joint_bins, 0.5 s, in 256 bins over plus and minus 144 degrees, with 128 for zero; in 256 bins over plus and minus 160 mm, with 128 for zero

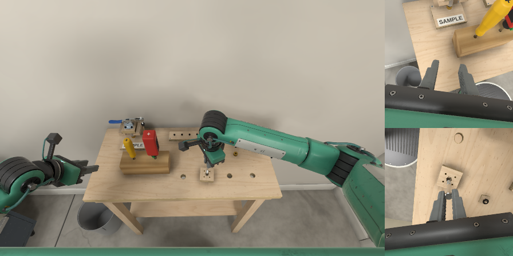R joints 53 26 -75 108 -122 97 -40, 479 -58 113, 0 0 -100, 90 43 0, 12. L joints -23 54 6 133 -133 62 8, 440 349 159, 56 -25 -79, -41 -91 0, 36. Torso joints 794. Base. Head 0 50. Camera 131 2 731, 64 0 -77, 0 -100 0

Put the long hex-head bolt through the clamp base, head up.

127 128 127 127 127 126 127 0 128 128 128 128 128 128 128 84 128 128 128 128 128 128
